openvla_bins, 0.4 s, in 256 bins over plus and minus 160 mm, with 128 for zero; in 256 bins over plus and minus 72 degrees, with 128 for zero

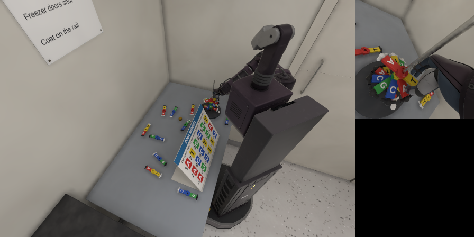R 286 -149 1254, 4 65 76, -24 -73 64, 30, tips 13 18 105, 20 60 105, 6 61 105, -9 35 53, -18 34 48. Base. Camera 1752, -5 -65 -76

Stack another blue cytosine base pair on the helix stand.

149 93 97 128 128 128 96 128 128 128 128 128 128 128 128 128 128 128 129 128 128 128 128 128 128
